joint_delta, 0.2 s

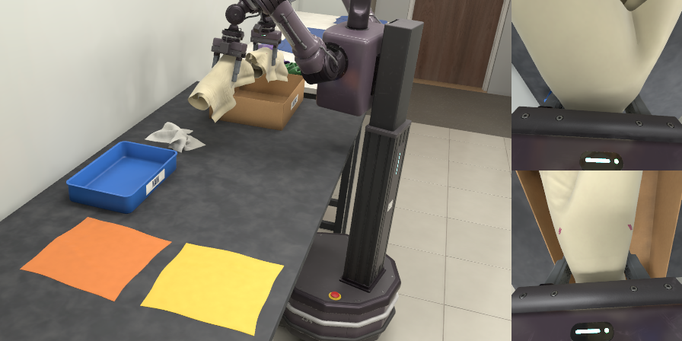R joints 139 18 -116 104 -70 42 71, 438 -49 222, 0 0 -100, 98 21 0, 64. L joints 158 35 -138 118 -84 38 65, 406 273 244, 0 26 -97, -99 -13 -3, 67. Torso joints 635. Base. Camera -662 1835 845, 45 -77 -45, -85 -53 6

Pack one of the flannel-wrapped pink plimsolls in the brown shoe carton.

R501499500500499501500491 L501500500500499500500490 B502497499
